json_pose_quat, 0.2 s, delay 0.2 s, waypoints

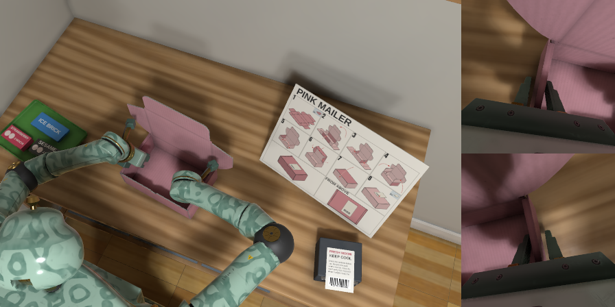R 526 -96 854, 38 -3 -92, -9 -100 0, 29. L 545 142 855, 39 -4 -92, -9 -100 0, 28. Base. Camera 107 -379 2100, 41 19 -89, 42 -91 0
{"right": {"position": [0.526, -0.096, 0.854], "rotation": [0.007, 0.980, -0.046, 0.194], "gripper": 0.029}, "left": {"position": [0.545, 0.142, 0.855], "rotation": [0.010, 0.979, -0.044, 0.200], "gripper": 0.028}, "base": [0.000, 0.000, 0.000]}

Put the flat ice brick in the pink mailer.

{"right": {"position": [0.511, -0.097, 0.904], "rotation": [0.007, 0.989, -0.048, 0.136]}, "left": {"position": [0.529, 0.155, 0.912], "rotation": [0.004, 0.991, -0.022, 0.131]}, "base": [0.000, 0.000, -0.001]}
